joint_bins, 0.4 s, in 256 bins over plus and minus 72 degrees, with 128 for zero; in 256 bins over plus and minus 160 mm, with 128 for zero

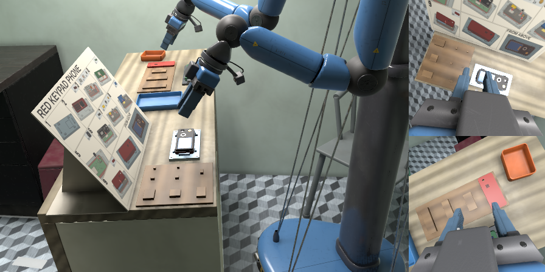R joints 50 14 92 12 -77 -22, 469 -609 121, 47 -24 -85, -46 -89 0, 60. L joints -23 -2 118 -11 -82 17, 505 77 156, 57 -4 -82, -7 -100 0, 30. Torso joints 835. Base. Camera 608 967 592, -14 -85 -50, -98 20 -6

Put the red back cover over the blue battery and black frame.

133 152 78 139 142 96 172 151 119 142 130 124 123 82 128 128 128 128
